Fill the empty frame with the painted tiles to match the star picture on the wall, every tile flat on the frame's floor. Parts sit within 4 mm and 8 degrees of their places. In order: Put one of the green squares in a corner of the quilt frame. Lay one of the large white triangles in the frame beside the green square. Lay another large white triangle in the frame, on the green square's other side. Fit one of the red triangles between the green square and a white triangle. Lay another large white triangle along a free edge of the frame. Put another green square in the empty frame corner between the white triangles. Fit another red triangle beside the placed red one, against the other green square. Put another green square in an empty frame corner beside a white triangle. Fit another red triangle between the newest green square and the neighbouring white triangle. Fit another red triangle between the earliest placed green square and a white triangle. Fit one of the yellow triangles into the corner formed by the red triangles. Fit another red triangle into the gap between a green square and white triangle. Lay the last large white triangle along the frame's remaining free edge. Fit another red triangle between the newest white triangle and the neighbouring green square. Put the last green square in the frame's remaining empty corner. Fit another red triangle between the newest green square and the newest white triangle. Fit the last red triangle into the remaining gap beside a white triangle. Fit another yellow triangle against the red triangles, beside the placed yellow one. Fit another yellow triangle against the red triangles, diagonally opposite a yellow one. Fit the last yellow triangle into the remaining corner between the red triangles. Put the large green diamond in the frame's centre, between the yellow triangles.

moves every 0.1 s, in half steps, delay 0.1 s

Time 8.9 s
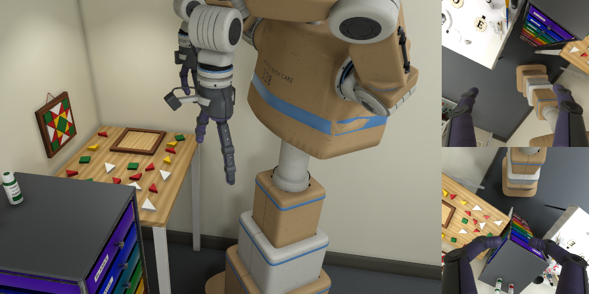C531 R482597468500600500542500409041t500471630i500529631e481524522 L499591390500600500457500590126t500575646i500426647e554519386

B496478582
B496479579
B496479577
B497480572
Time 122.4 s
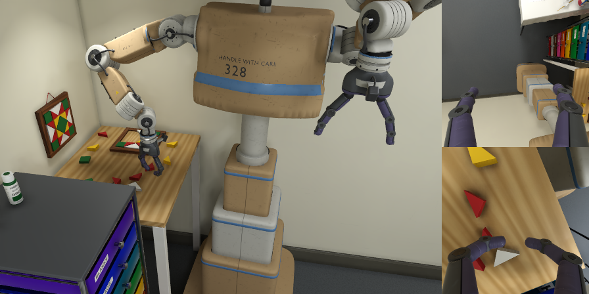C531 R438698523500600499573499432030t500477630i500523631e399598552 L572591413500600500403500525126t500575646i500426647e609520452

B507490453
B509488442
R498498504500500500500 B510487437
B509487436
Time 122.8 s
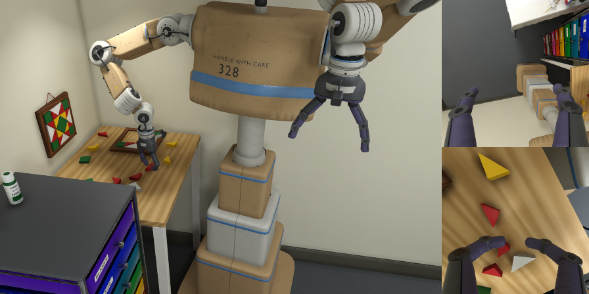C531 R434698533500600500564500424030t500477630i500523631e399598567 L553591407500600500407500537126t500575646i500426647e595520442

B508489445
B507491456
B504495474
hold
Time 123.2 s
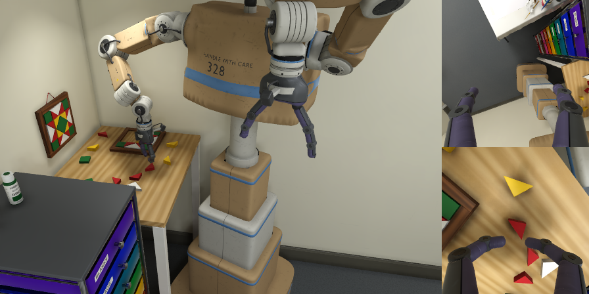C531 R430699548500600500551500414030t500477630i500523631e402598587 L527591404501600500414500551126t500575646i500426647e575520431

hold
hold
hold
hold
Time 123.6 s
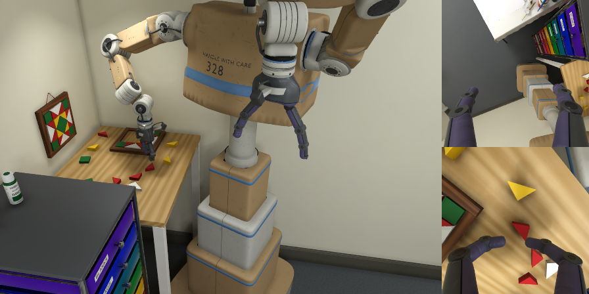C531 R431698549500600500550500413030t500477630i500523631e402598589 L525591404500600500415500553126t500575646i500426647e573520430

R501494502
R503490501
R499490491500498500500 L506498501
R492494477
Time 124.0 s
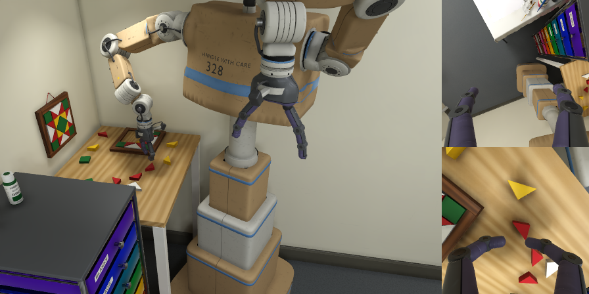C531 R430698549500600500550500413030t500477630i500523631e402597589 L524591404500600500415500553126t500575646i500426647e572520430

R482498454500494500500
R473502437500492500500
R470512426500490500500
R473520427501492502500
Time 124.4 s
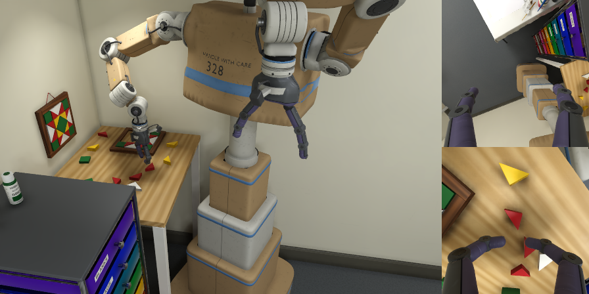C531 R426698540500600499553499415030t500477630i500523631e402601583 L525591404500600500415500553126t500575646i500426647e572520430

R483518444501494502500
R490512466501496502500
R496504483
hold
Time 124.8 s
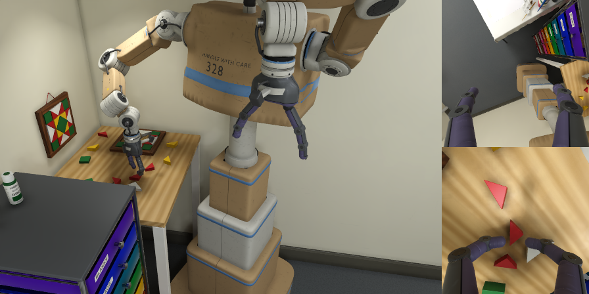C531 R422702528500600500557500418030t500477630i500523631e403609574 L525591404500600500415500553126t500575646i500426647e573520430

hold
hold
R502506503
R502516503
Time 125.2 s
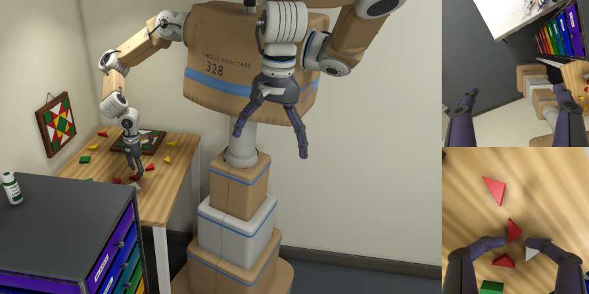C531 R421702527500600500557500418030t500477630i500523631e403609573 L525591404500600500415500553126t500575646i500426647e573520430

R504520502
R504520502
R503514501
R503508501
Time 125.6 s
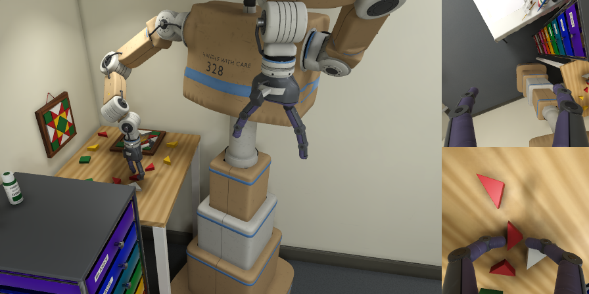C531 R422707528500600500557500418030t500477630i500523631e404611573 L525591404500600500415500553126t500575646i500426647e573520430

hold
R501498502
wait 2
Rt500505500i500495500
hold
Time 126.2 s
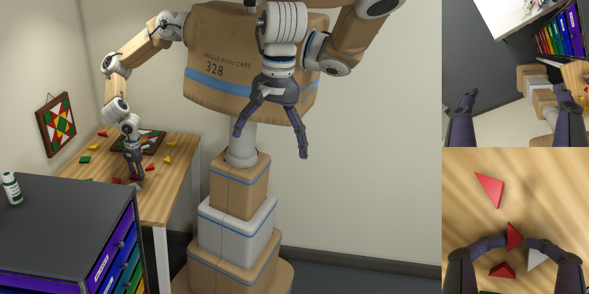C531 R422708528500600500557500418030t500477630i500523631e404611573 L525591404500600500415500553126t500575646i500426647e573520430

Ri500495500
Rt500503500i500495500
Rt500499499i500498499
Rt500501498i500495497
Rt500503497i500492496
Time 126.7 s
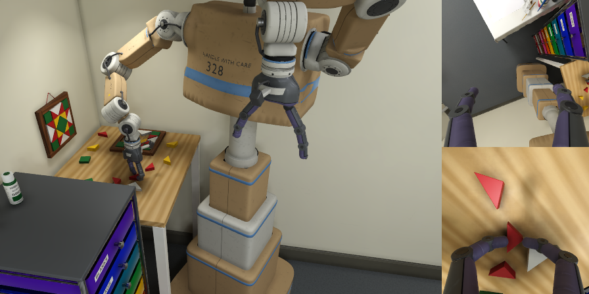C531 R422708528500600500557500418022t500480630i500518631e404611573 L525591404500600500415500553126t500575646i500426647e573520430

Rt500504497
R503496501t500506497i500492496
R503484501
R499470503
